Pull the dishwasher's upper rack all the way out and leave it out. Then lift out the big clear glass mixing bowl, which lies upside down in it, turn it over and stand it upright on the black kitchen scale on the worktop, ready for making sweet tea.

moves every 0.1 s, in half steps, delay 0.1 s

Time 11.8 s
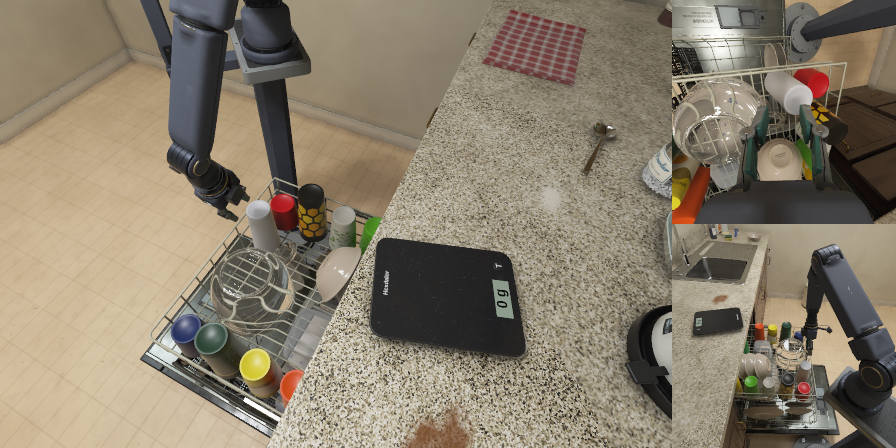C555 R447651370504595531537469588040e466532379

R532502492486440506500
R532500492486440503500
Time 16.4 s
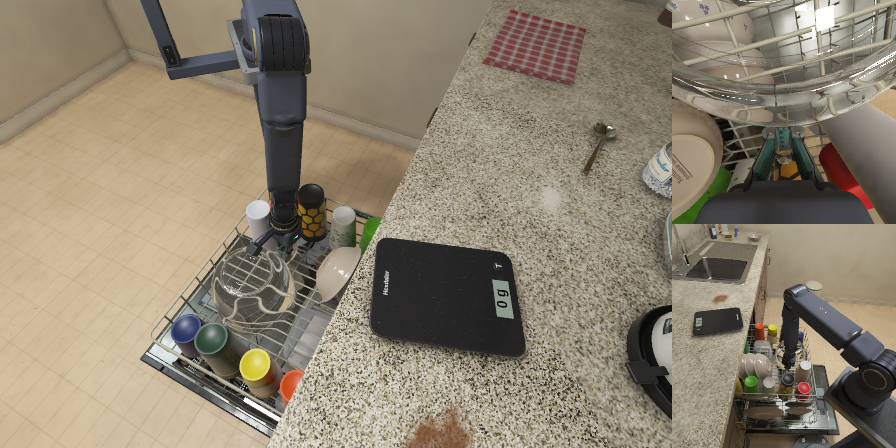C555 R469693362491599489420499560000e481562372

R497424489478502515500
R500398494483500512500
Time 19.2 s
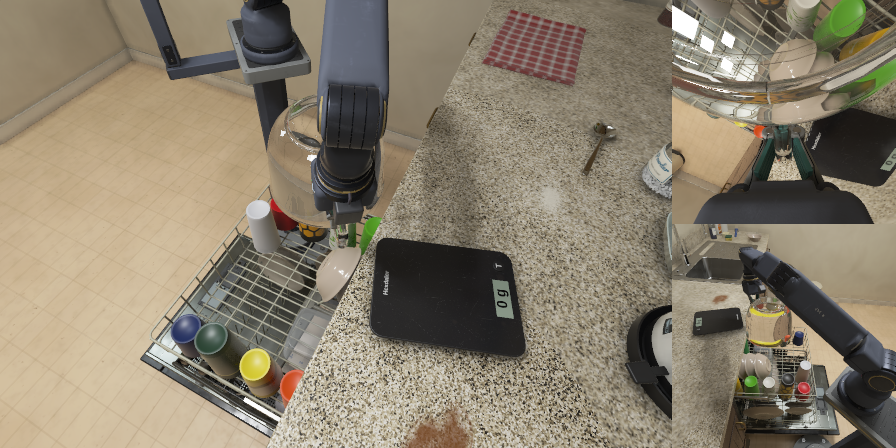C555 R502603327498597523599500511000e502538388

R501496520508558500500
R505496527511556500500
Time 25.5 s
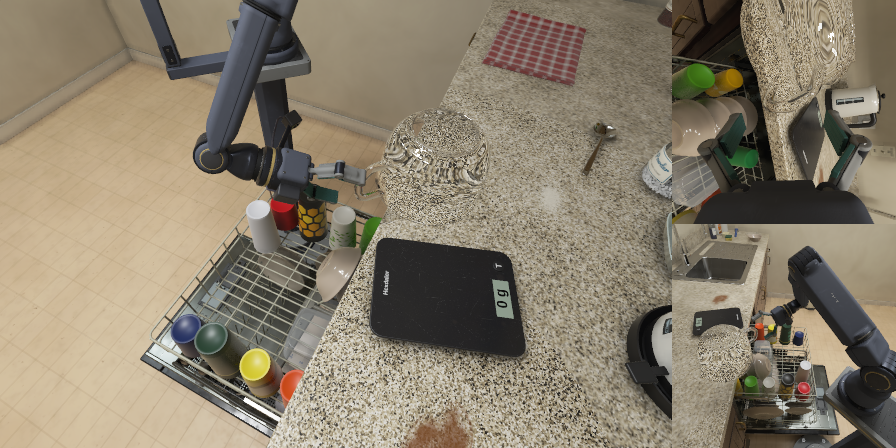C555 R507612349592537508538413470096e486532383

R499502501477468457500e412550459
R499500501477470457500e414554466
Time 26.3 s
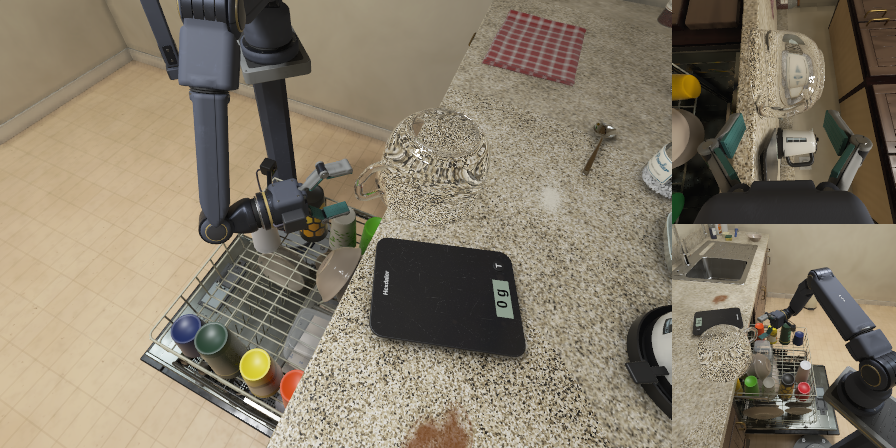C555 R507612350594500535500400500096e460550372

hold
R507500501
R521500506e496496502
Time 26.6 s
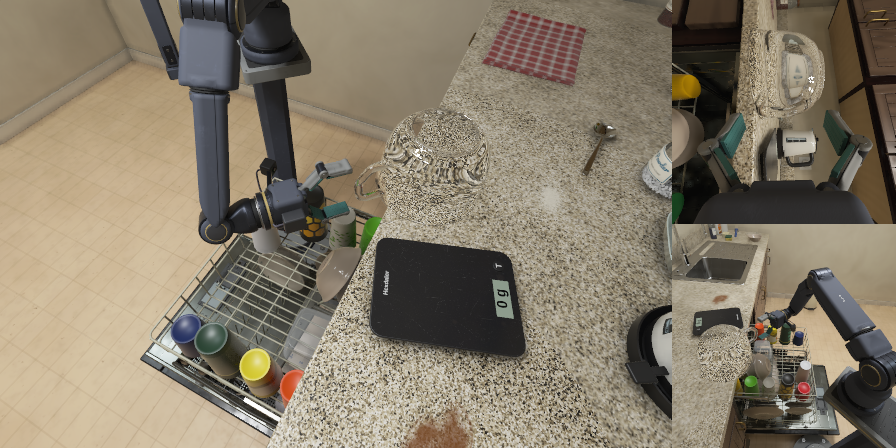C555 R507612350594500535500400500096e461550372

R537500513500498500500e496494502
R544500517e511492502
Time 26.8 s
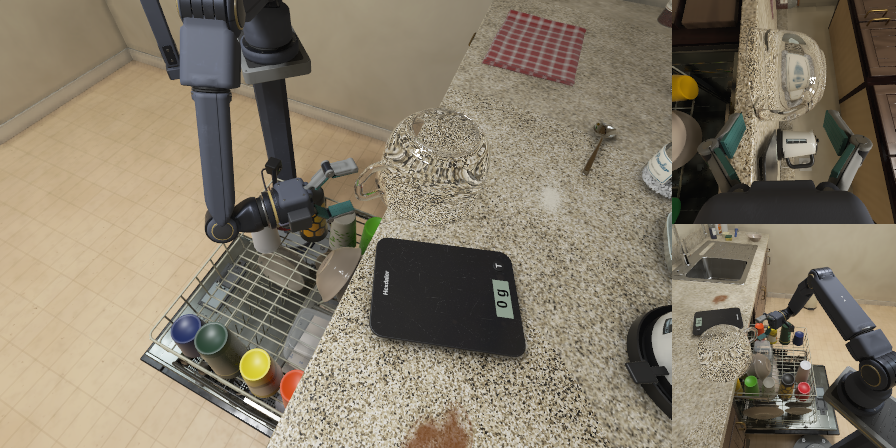C555 R510612351593500536500400500096e460550372

R546500518
R539500514
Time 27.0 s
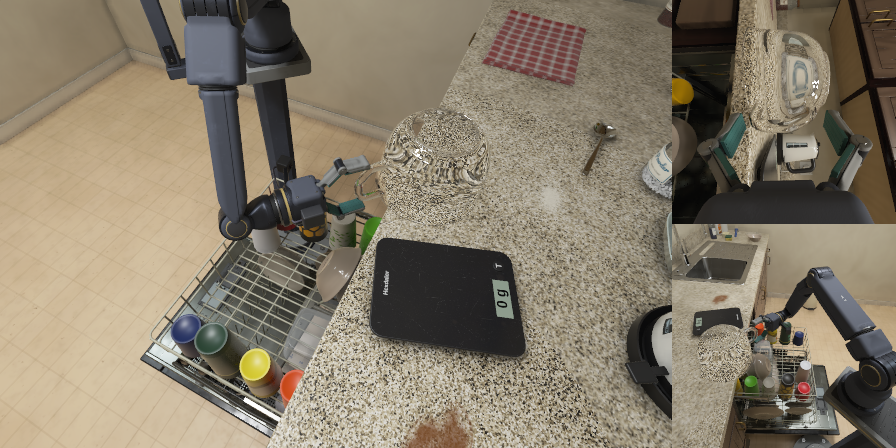C555 R515612353593500536500400500096e461549372

R530500512
R523500510
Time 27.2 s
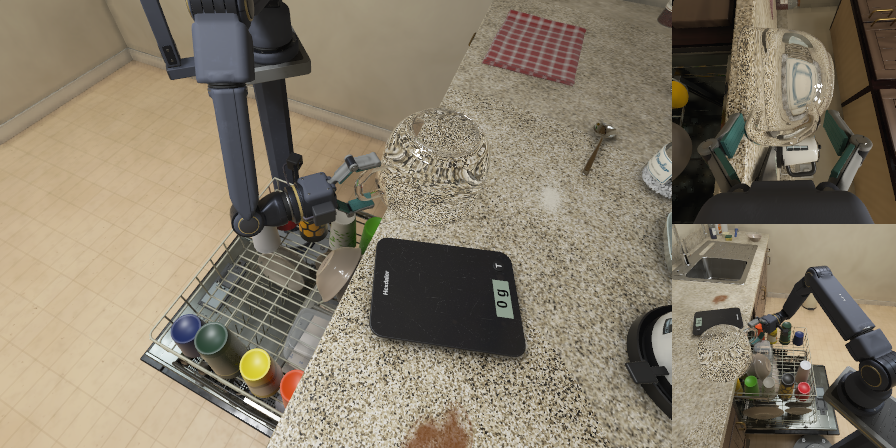C555 R519612354593500536500400500096e464548372

R516500506
hold
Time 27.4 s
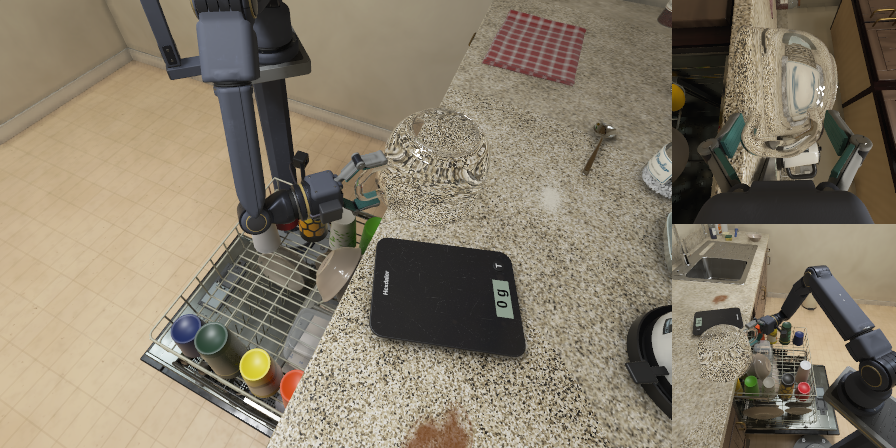C555 R522612355593500536500400500096e465548372

hold
R500500500500500500460
R500500500500500500460
R500500500500500500460
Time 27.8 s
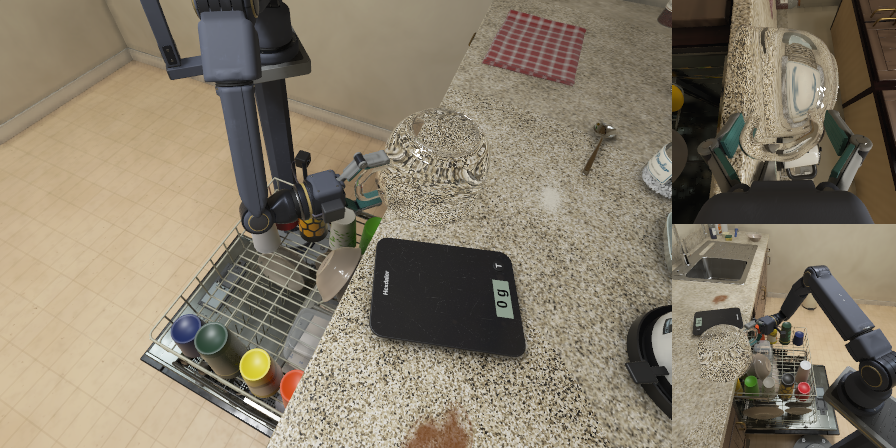C555 R522612355593500536500400500096e465547372

hold
hold
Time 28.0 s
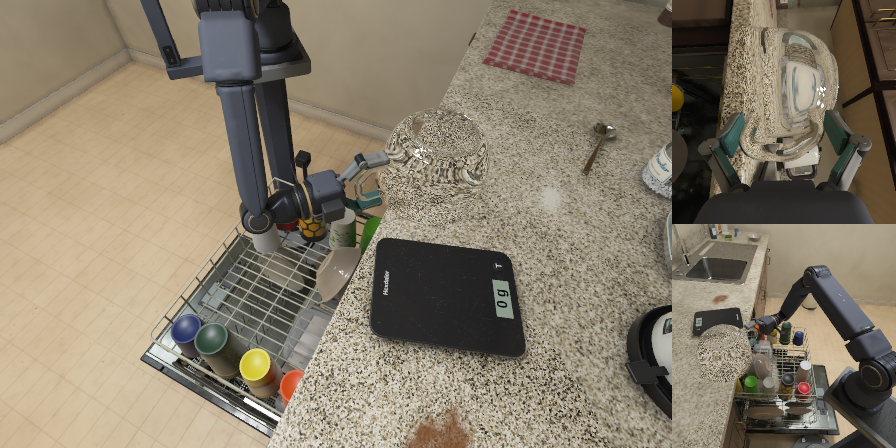C555 R522612355593500536500400500093e465547372

R501498501501500499460
R501500501501500499490
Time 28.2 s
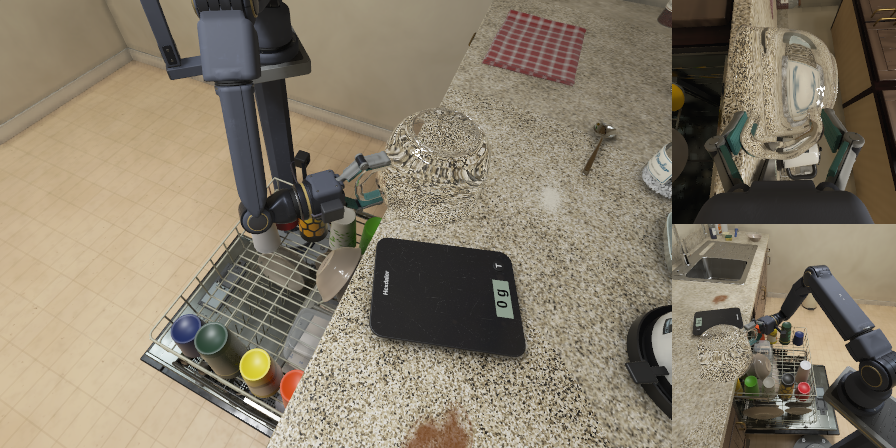C555 R522612355593500536500400500088e465547372

R501500501501500499490
R501500501501500499490
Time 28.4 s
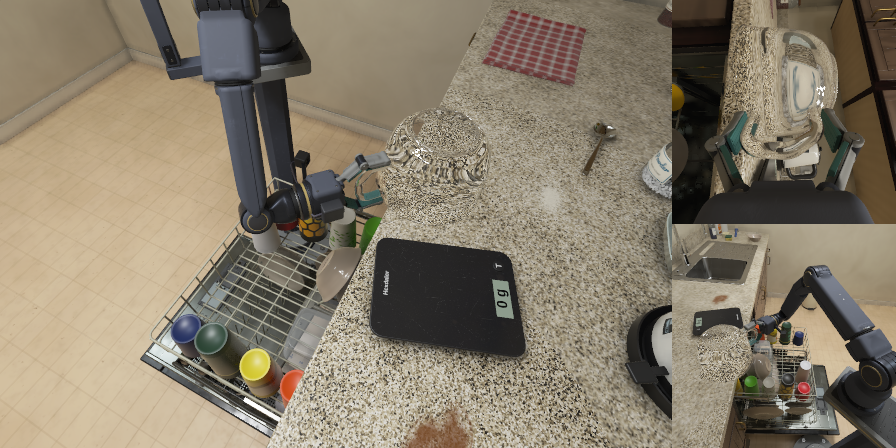C555 R522612355593500536500400500088e465547372

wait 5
R504486501497500506500
R504472501496500513500
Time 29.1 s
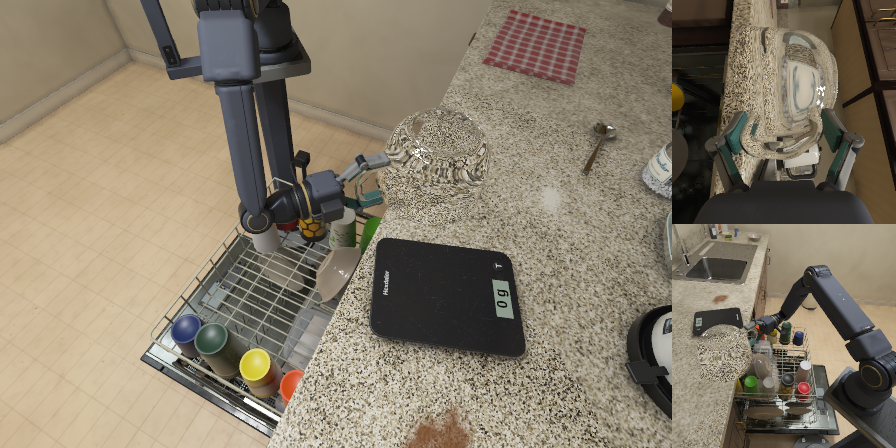C555 R522612355593501536501400500088e465547372

R506458503492500520500
R504448501490500526500
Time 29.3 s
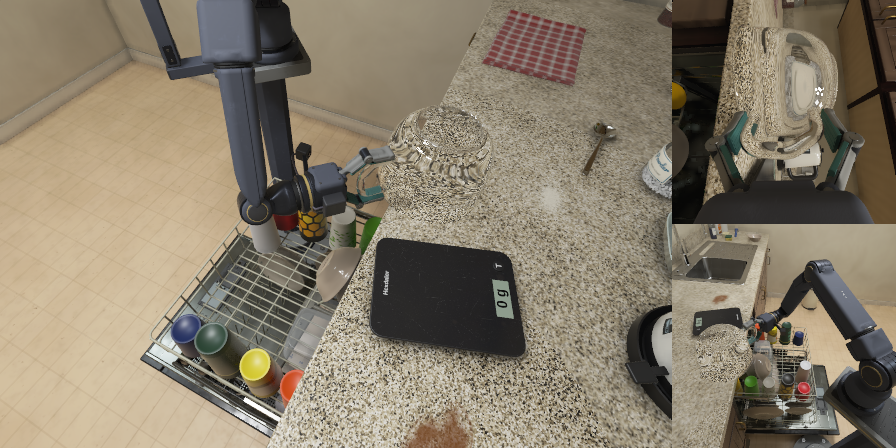C555 R523608356593507536507400502088e466542374

R507434501486498533500
R507422501483498542500
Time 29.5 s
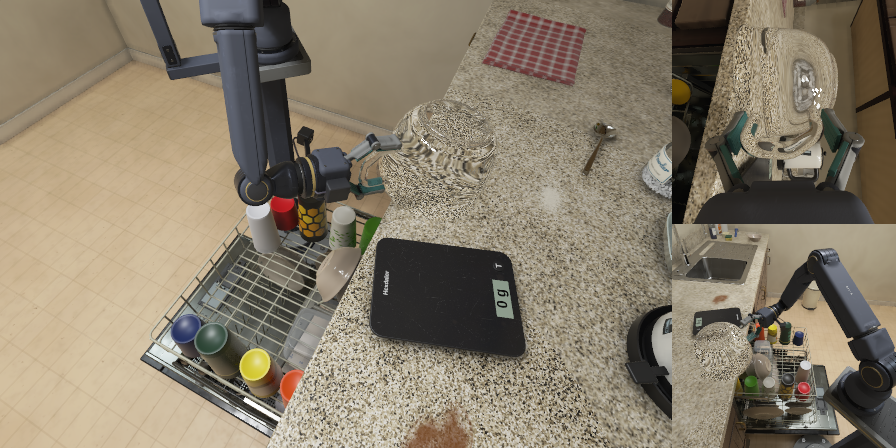C555 R523602356592519535518402506088e468534378

R512416505481498547500
R514416505478498550500
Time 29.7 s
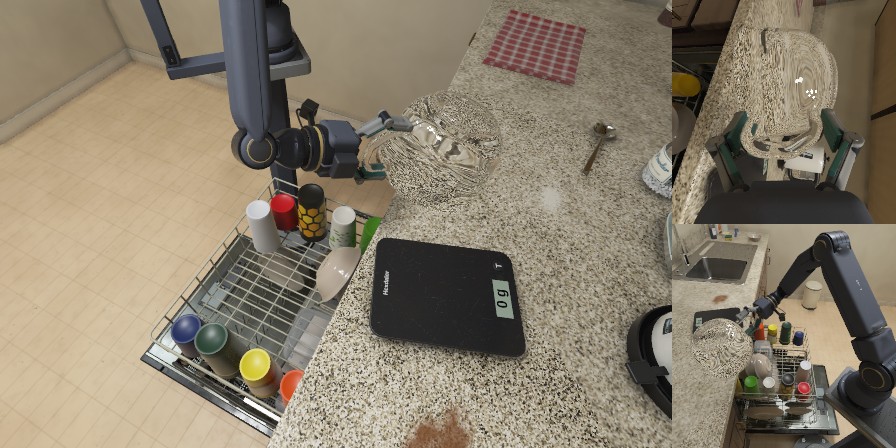C555 R525593356587537534535407512088e471522386

R517420505478498550500
R521428503478496553500
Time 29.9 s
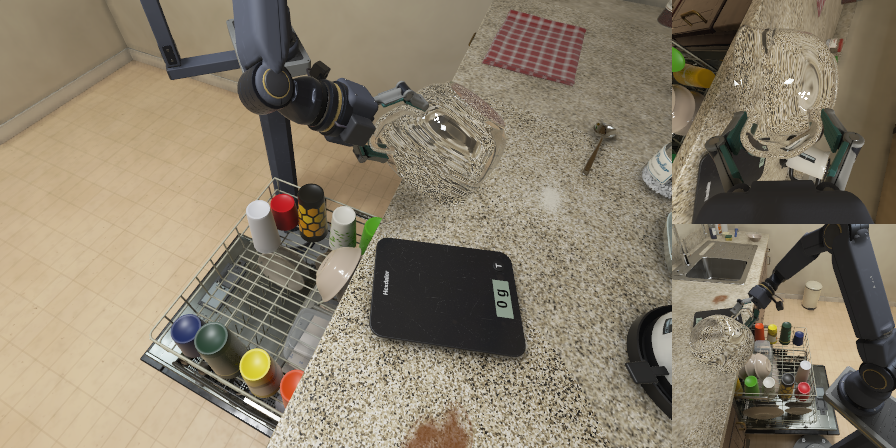C555 R527584357577556531552417520088e475511397

R526438502476492552500
R531450502476488549500
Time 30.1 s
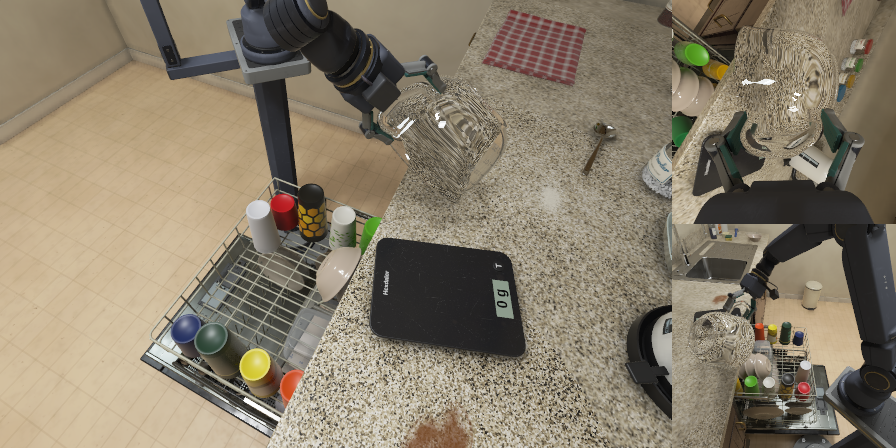C555 R529577358562574526568432528088e478504407

R544464511476484546500
R559474522476480546500e559504533
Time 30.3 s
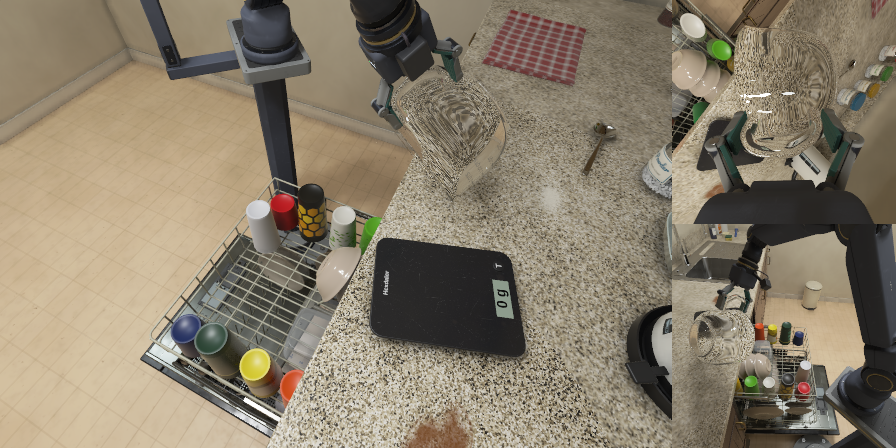C555 R533572358545587522578450537088e482502412

R572488537475478545500
R575498548471476546500
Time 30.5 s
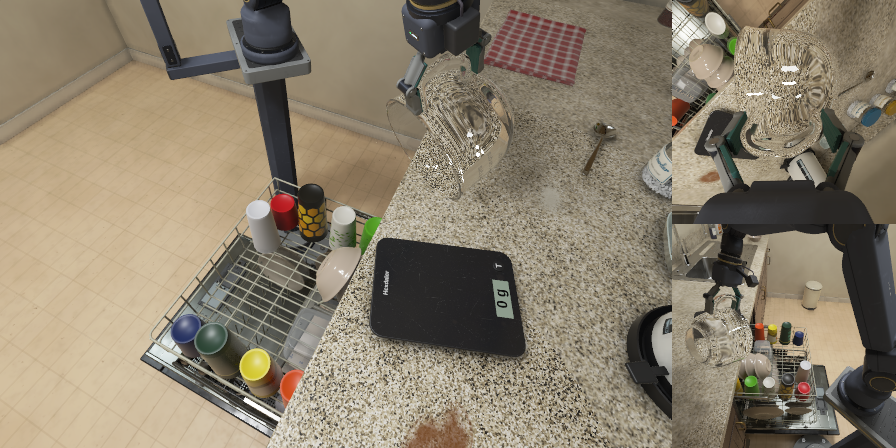C555 R541569361528595517582468547088e489502416

R576510559469474542500
R569518564469476539500
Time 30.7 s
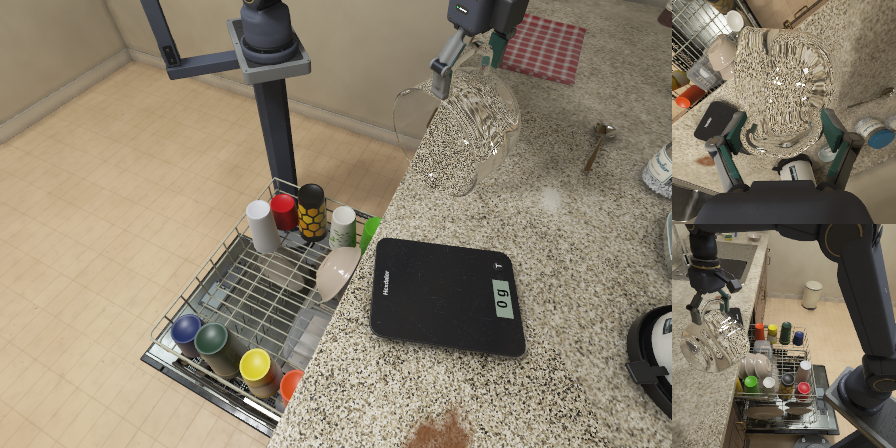C555 R550569367509599506581489558088e496503420

R554522556473478532500
R538522541480480525500
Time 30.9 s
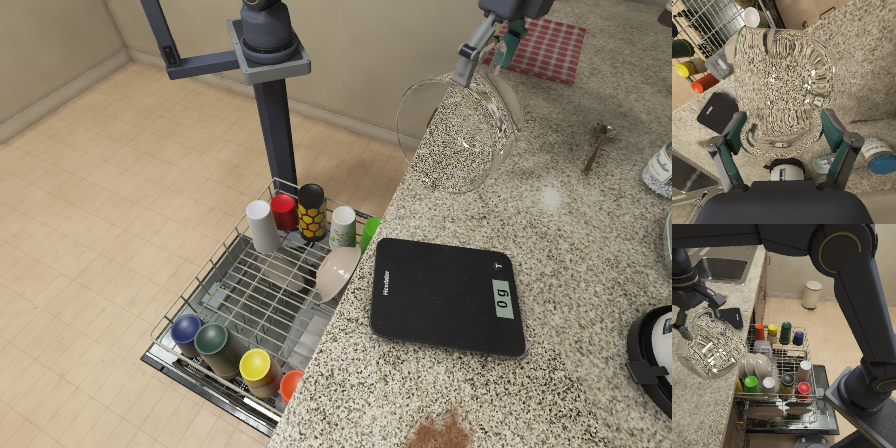C555 R557572374493600494576509564088e504505426

R522512515484484520500
R511500488484486518500
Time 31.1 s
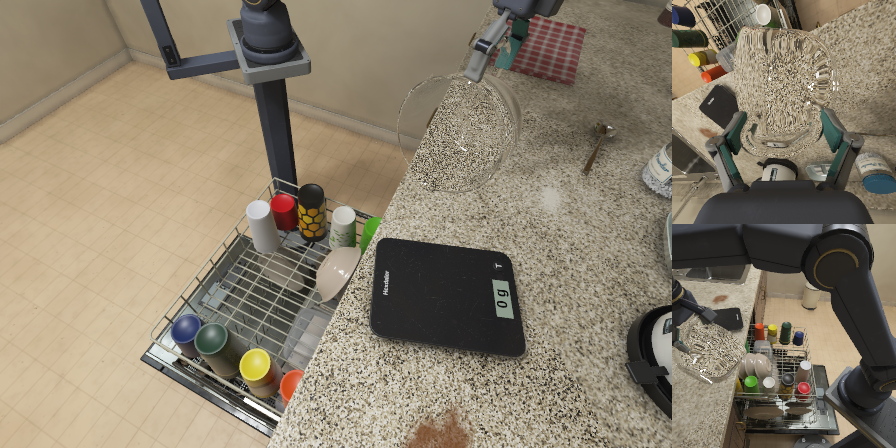C555 R561574378485598485570521568088e509507430

R498480455481486518500
R490468431477486519500
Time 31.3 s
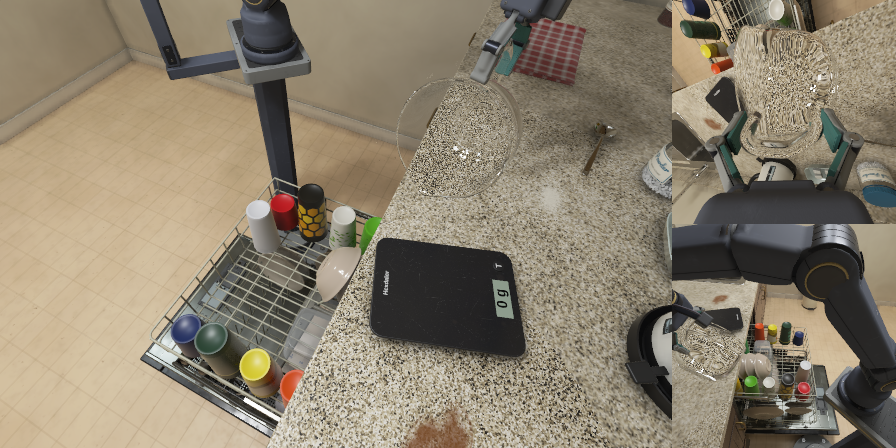C555 R561574375479595478564530570088e512510431

R481468406472486521500
R475478386472486521500
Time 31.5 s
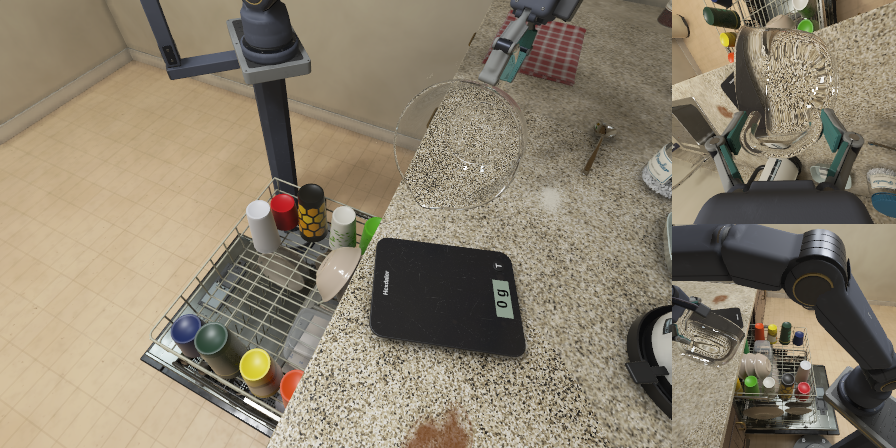C555 R560571367474591468558542570088e515512430

R470494377472488521500
R467508377472490521500
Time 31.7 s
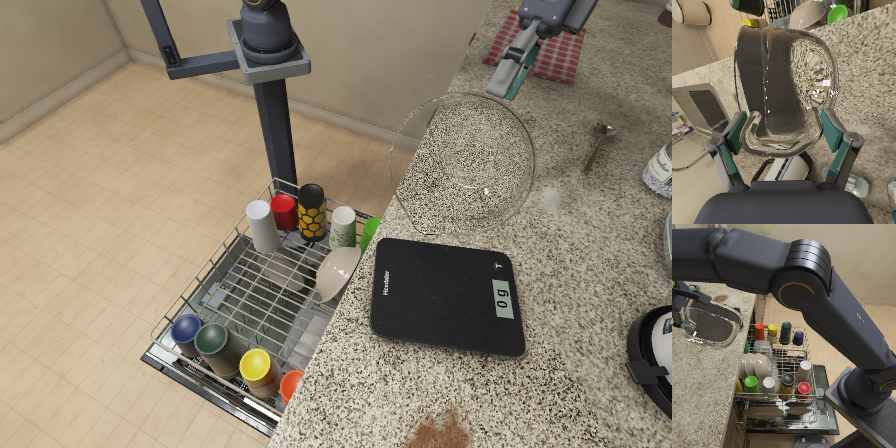C555 R557570353469585458550553569088e517516426

R467516379471490519500
R466518384471492519500
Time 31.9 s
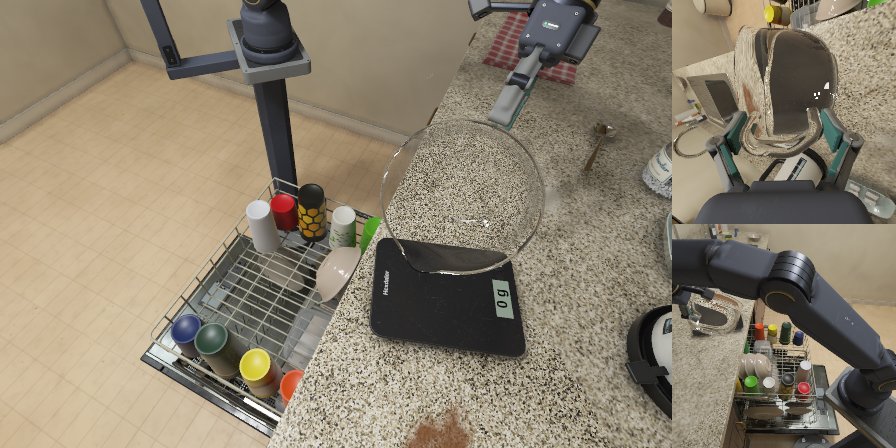C555 R553572340465578448544562565088e519520421

R471524399468492520500
R476530420467494521500
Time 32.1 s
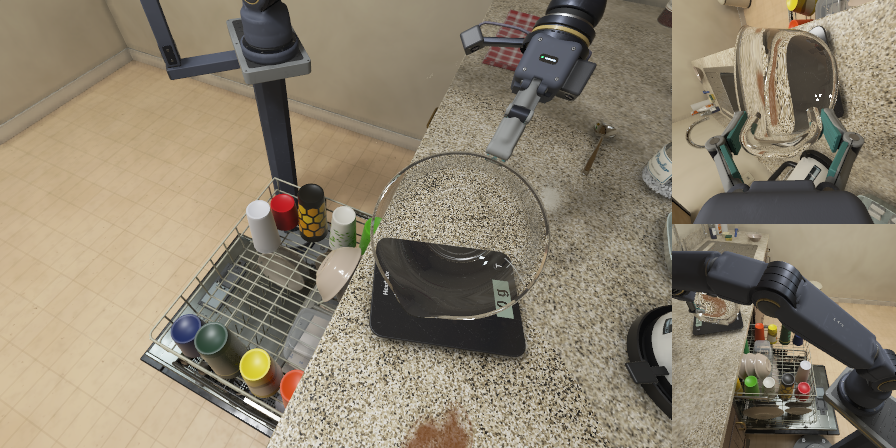C555 R550575327462570439537572559088e521525417

R487534452468496520500
R497536483470498518500
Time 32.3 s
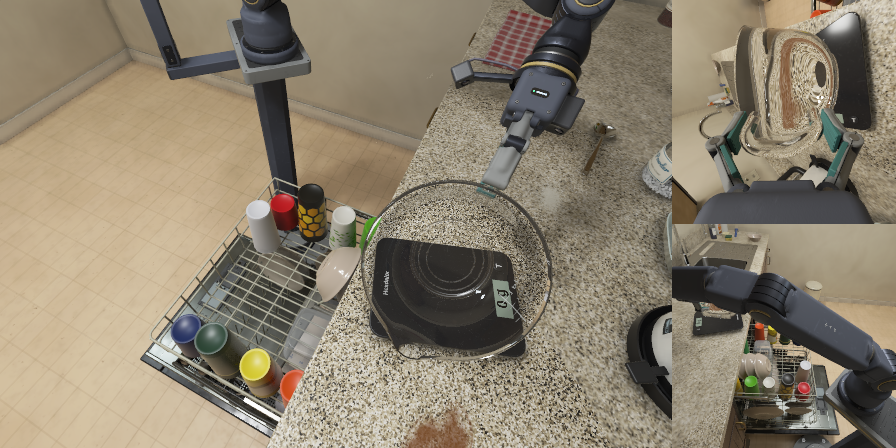C555 R548579319459559431531580551088e523530415

R509542514465500522500
R517550535461500527500e562578560
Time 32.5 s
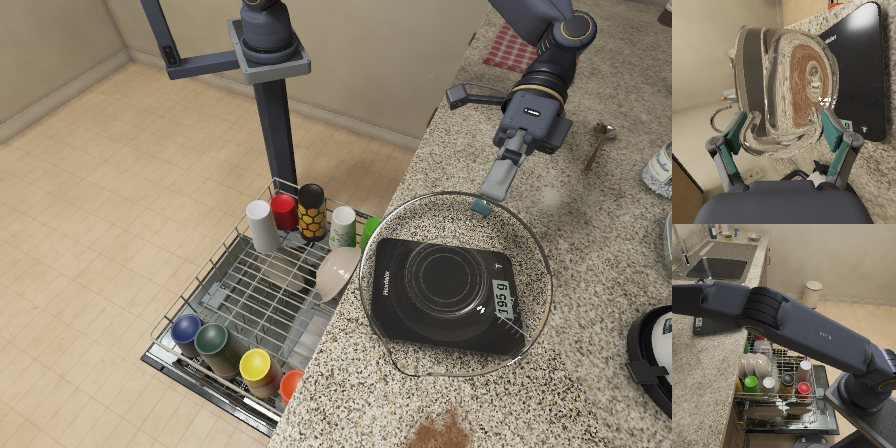C555 R548583318456548424525588541088e527535417

R521552542463500525500e553586555
R520550537467500521500e534578531
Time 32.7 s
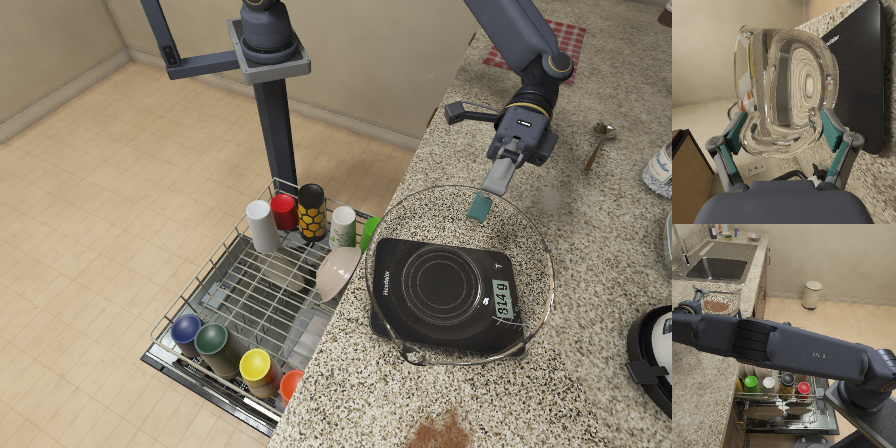C555 R550589323452529417515596525088e534543423

R514546529474500517500e519566509
R509542522479500513500e511556500
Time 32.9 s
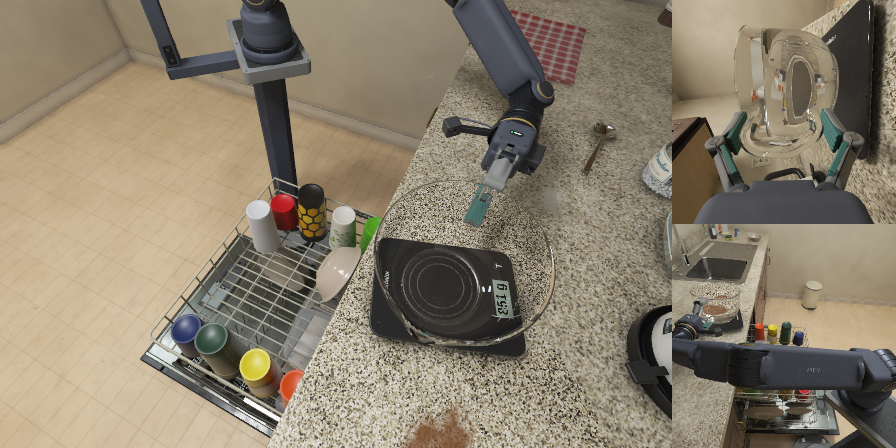C555 R553594327450514414507599512088e538553428

R506534514486502509500e505544494
R505526510492502506500e501532493
